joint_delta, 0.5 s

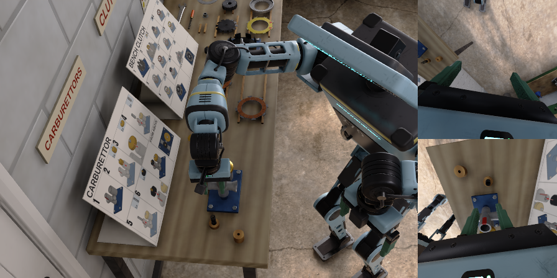R joints 132 24 -104 80 -74 87 -2, 569 -132 139, -1 0 -100, 82 -57 -1, 38. L joints 1 136 50 103 133 -94 44, 415 271 334, 0 0 -100, 0 100 0, 110. Torso joints 422. Base. Camera 877 548 1286, -27 -57 -77, -83 54 -11

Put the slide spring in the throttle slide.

R433427490388466463464500 L498499499502499502500500 T501 B500500500
